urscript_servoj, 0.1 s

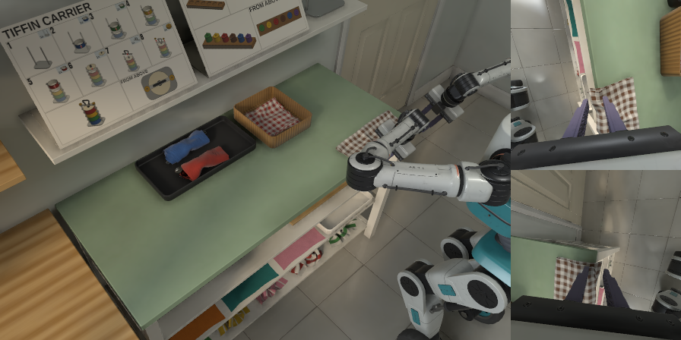R joints 80 37 -89 118 58 -84 -11, 468 -110 821, 38 3 -93, -92 -7 -38, 34. L joints 83 46 -94 126 59 -83 -3, 442 167 821, 38 2 -93, 92 7 38, 34. Torso joints 291. Base. Camera -187 1136 1942, 55 -40 -74, -58 -81 0
servoj([1.3881, 0.6413, -1.5581, 2.0593, 1.0164, -1.4713, -0.2005]) # right
rq_move(187) # right
servoj([1.4561, 0.8081, -1.6473, 2.2035, 1.0252, -1.4564, -0.0584]) # left
rq_move(187) # left
set_torso([0.291])
set_base([0.000, 0.000, 0.0000])

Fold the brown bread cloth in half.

servoj([1.3887, 0.6454, -1.5572, 2.0621, 1.0175, -1.4708, -0.2015]) # right
servoj([1.4564, 0.8026, -1.6465, 2.2027, 1.0256, -1.4597, -0.0551]) # left
set_base([0.005, 0.000, -0.0737])
